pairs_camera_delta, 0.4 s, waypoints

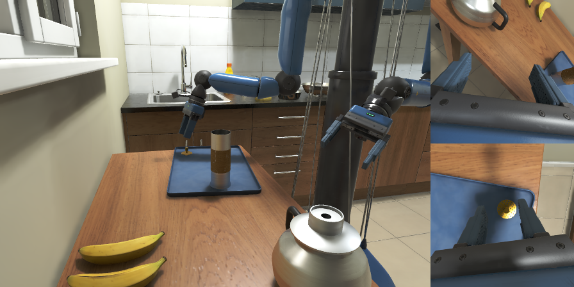R -121 -42 1088, -34 93 13, -41 -28 87, 50. L 311 19 647, -67 70 -25, -69 -46 55, 94. Camera 387, 0 -95 -31

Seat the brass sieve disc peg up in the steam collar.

R: position x=-2 y=+21 z=+9 rotation rx=+0.0 ry=+0.5 rz=+0.1 | L: position x=+0 y=+0 z=+0
